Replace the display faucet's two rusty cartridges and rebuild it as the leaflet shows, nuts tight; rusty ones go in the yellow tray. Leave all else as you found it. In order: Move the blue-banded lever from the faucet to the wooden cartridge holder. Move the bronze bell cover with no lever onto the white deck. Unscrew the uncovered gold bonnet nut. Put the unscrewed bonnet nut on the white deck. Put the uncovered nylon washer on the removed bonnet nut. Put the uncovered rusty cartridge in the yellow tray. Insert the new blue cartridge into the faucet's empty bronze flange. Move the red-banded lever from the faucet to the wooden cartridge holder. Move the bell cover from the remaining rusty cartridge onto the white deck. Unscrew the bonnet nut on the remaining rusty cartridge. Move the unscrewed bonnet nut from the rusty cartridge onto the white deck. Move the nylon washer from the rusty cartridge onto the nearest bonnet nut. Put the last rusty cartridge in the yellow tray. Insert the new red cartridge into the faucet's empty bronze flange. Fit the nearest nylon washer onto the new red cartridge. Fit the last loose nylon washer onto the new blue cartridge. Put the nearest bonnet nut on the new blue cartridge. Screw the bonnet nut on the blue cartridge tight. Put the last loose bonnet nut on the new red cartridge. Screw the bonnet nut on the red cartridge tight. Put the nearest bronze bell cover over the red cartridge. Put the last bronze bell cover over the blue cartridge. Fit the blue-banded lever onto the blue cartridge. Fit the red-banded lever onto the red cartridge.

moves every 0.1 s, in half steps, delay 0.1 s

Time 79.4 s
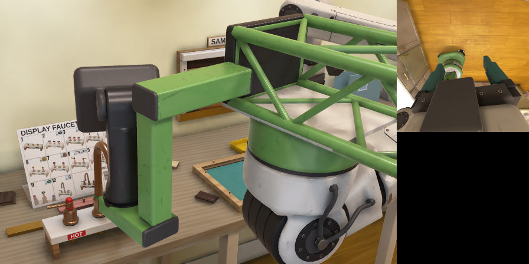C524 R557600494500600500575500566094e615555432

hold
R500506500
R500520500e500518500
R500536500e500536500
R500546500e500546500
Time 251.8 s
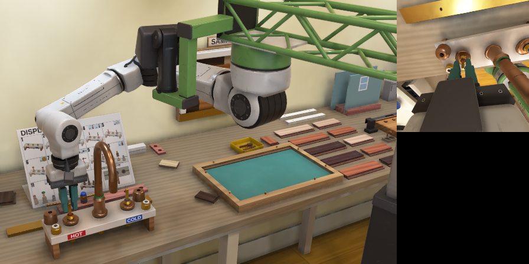C524 R421687539500600500587500550015e472604599

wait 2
R500492500
R500484500
R500474500
R499470497500500500517
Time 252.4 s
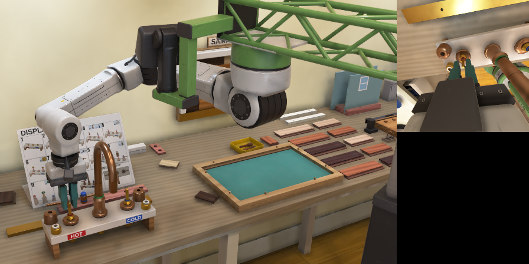C524 R421685539500600500587500550015e473603599

R487470476
R473480453
R468508441
R471536447
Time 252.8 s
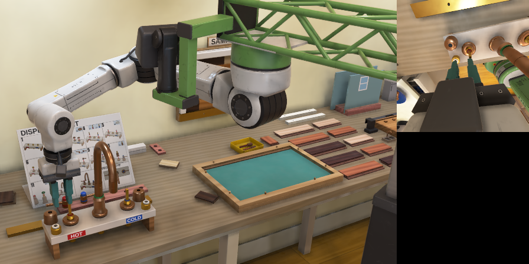C524 R418680534500600500587500550024e470600595

R484550468
R494544489
R500528500
hold
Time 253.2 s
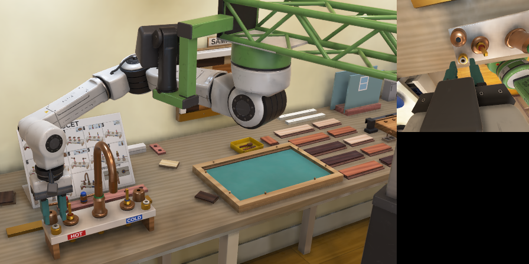C524 R415689527500600500587500550032e464606588

hold
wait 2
R500514500500498500497
R500526500500498500482
R500522500
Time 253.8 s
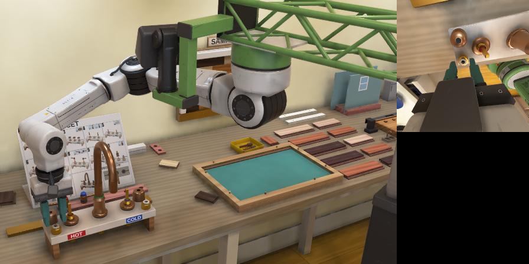C524 R414691527500600500587500550032e464607588

hold
R502500501
hold
hold
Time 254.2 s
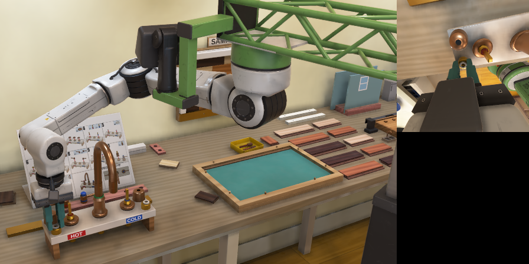C524 R414694527500600500586500550018e464609588

R500500500
R500500500500500500496
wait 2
R500488500
R500472500
R500444500
R504426506
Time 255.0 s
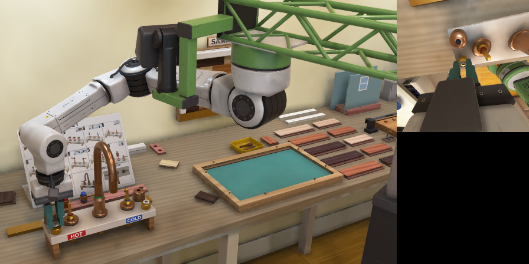C524 R414692527500600500586500550017e464608588

R520434533
R535460558
R534492560
R523512541
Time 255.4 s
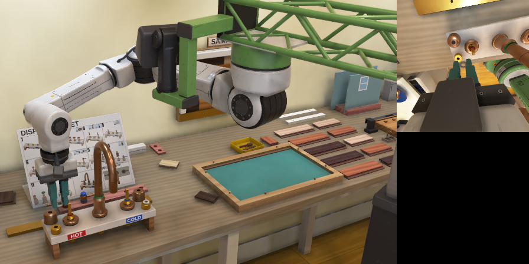C524 R418679533500600500586500550017e469600595

R512520521
R504516506
R500510500
R500508500
